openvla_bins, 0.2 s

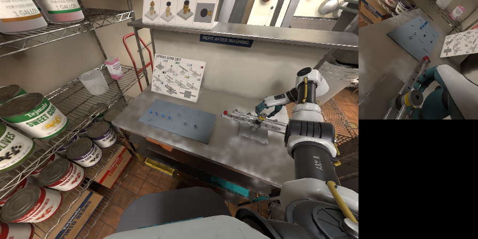R 482 -27 678, 0 66 75, -95 -23 21, 36, tips 15 21 125, 23 72 125, 6 73 126, -10 40 66, -21 39 60. Base. Camera 1525, 0 -66 -76

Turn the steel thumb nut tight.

128 128 128 128 128 128 76 128 133 128 128 125 129 128 123 128 128 128 128 128 128 128 128 128 128
